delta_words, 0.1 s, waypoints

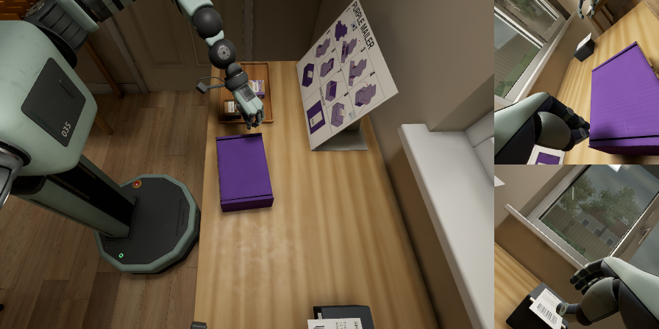R 78 536 -80, 62 74 27, 76 -65 3, 32, tips 13 17 105, 17 62 105, 4 62 105, -10 62 102. L 8 564 436, 9 99 -10, -66 13 74, 0, tips 11 -34 103, 18 -40 105, 3 -41 105, -11 -42 102. Base. Camera 1476, 0 88 48, 100 0 0

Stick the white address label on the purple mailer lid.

R right 18 down 47 near 2 tipaway 1 ccw 1 tipright 9 close 1t500500500i500499500r500500500 L right 1 near 1t501496499i500499500m500500500r500500500 B499500500
